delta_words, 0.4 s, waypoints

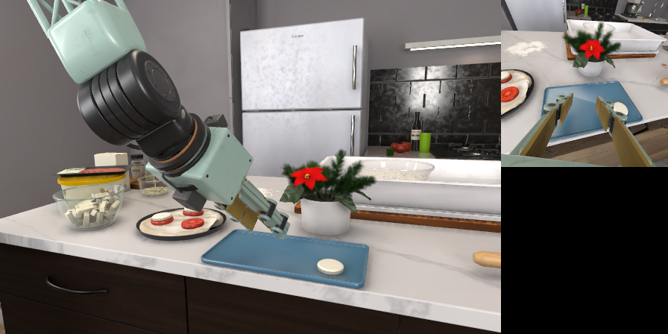R 19 208 602, 46 65 60, 78 2 -62, 61. Base. Camera 286, 0 17 99, 100 2 0

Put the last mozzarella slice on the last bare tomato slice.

R right 98 down 12 near 60 tipaway 1 cw 4 tipright 2 B500500500
